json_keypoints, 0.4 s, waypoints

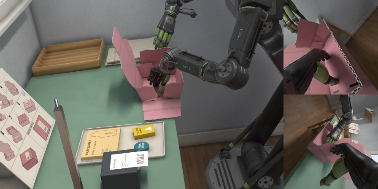R 392 -162 917, 51 -1 -86, 4 100 1, 96, tips 15 -17 120, 21 95 125, 5 95 125, -13 98 121, -27 92 108. L 433 40 796, 43 1 -90, -4 100 0, 80, tips 14 0 125, 17 -96 125, 4 -95 125, -13 -96 121, -28 -96 107. Base. Camera 416 1632 1598, 5 -89 -46, -99 1 -14
{"right": {"points": [330.9, -160.3, 1020.3, 389.5, -219.9, 916.5, 394.5, -104.1, 917.6], "thumb": [14.8, -16.6, 120.5], "index": [21.1, 95.0, 125.3], "middle": [4.6, 95.4, 125.3], "ring": [-12.5, 97.8, 121.3], "little": [-27.2, 92.1, 108.1]}, "left": {"points": [382.0, 38.1, 904.9, 431.1, 89.7, 796.1, 435.1, -10.4, 796.6], "thumb": [13.7, -0.4, 124.7], "index": [17.0, -96.2, 124.6], "middle": [3.9, -94.8, 125.5], "ring": [-12.8, -96.0, 121.4], "little": [-27.9, -96.1, 106.6]}, "base": [0.0, 0.0, 0.000]}

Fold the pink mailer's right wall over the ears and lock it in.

{"right": {"points": [335.4, -116.2, 989.1, 416.2, -162.5, 902.3, 419.9, -77.5, 902.1], "thumb": [14.8, -2.6, 124.2], "index": [21.0, 76.0, 125.3], "middle": [3.9, 76.0, 125.2], "ring": [-12.5, 77.7, 121.4], "little": [-27.2, 79.1, 109.1]}, "left": {"points": [380.4, 39.6, 895.6, 428.3, 92.9, 787.2, 431.7, -6.7, 785.6], "thumb": [15.0, -0.4, 124.6], "index": [21.1, -93.5, 125.7], "middle": [4.0, -94.9, 125.5], "ring": [-12.8, -96.7, 121.6], "little": [-27.9, -96.2, 106.7]}, "base": [-0.1, 0.1, 0.000]}
